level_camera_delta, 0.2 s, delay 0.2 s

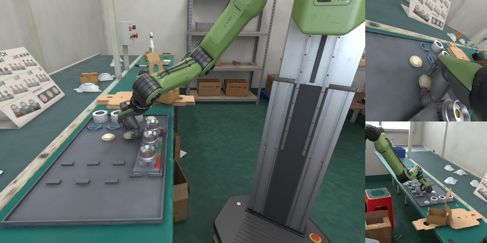R -185 374 667, 0 100 -1, -70 0 72, 24, tips 16 19 107, 17 73 108, 6 43 72, -10 40 64. Base. Camera 1150, 1 43 90, 100 -1 0

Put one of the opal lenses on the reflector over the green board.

R519440484504479503485t500506498i501493497m500500496r500500496 B500500500
